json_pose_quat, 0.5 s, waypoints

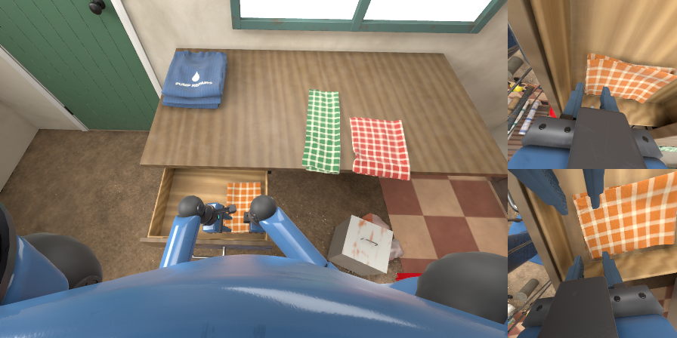R 308 11 761, 4 12 -99, 100 1 4, 37. L 304 112 760, 5 -37 -93, 100 1 5, 34. Base. Camera 95 3 1595, 47 2 -88, 4 -100 0
{"right": {"position": [0.308, 0.011, 0.761], "rotation": [0.026, -0.701, -0.710, -0.057], "gripper": 0.037}, "left": {"position": [0.304, 0.112, 0.760], "rotation": [0.151, 0.694, 0.694, -0.118], "gripper": 0.034}, "base": [0.000, 0.000, 0.000]}

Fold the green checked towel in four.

{"right": {"position": [0.332, 0.011, 0.811], "rotation": [-0.003, -0.698, -0.710, -0.090]}, "left": {"position": [0.329, 0.112, 0.810], "rotation": [0.180, 0.699, 0.687, -0.087], "gripper": 0.037}}
